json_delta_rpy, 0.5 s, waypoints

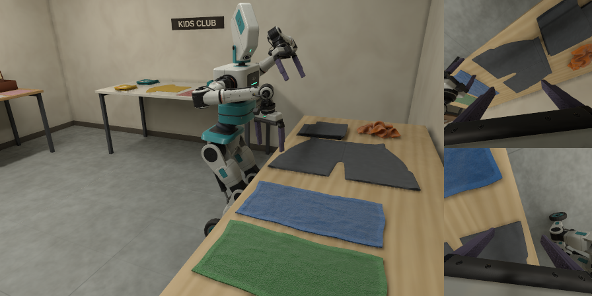R 400 -470 911, 7 9 -99, -90 43 -2, 128. L 423 -134 1182, 52 -24 -82, 41 91 -1, 128. Base. Camera 790 -1797 1436, -41 84 -36, 90 43 -3

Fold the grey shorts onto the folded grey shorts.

{"right": {"position": {"x": 22.4, "y": 7.9, "z": -12.8}, "rotation": {"roll": -5.1, "pitch": 3.6, "yaw": 25.6}}, "left": {"position": {"x": 0.0, "y": -0.1, "z": 0.1}, "rotation": {"roll": 0.0, "pitch": 0.0, "yaw": -0.1}}}
